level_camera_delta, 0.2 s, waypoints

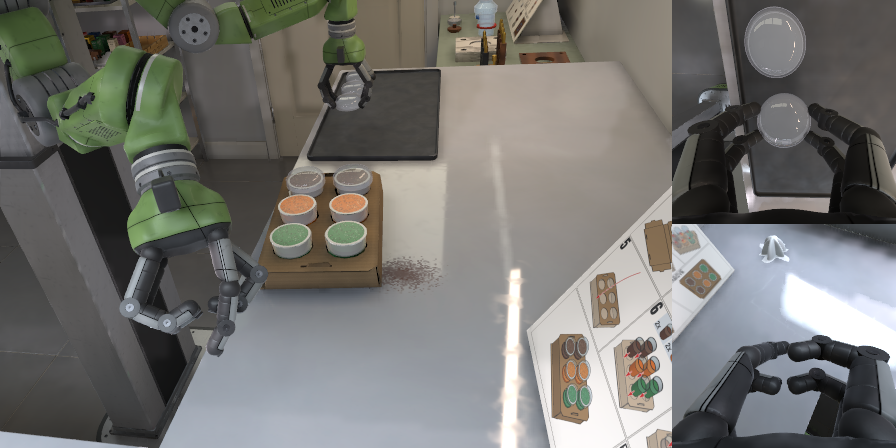R -147 364 359, 24 71 -66, -94 0 -34, 0, tips 0 0 147, 18 11 108, -18 11 108, -18 -11 108. L -19 496 1228, 0 100 0, 99 0 -16, 51, tips 19 34 146, 18 -34 146, -18 -33 146, -18 33 146. Base. Camera 545, -5 56 82, 100 9 0

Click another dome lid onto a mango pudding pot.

R499500499500499499500t499499501i500500500m500500500r500500500 L499467440500499500485t500495499i500508499m500508499r500492499 B500500500
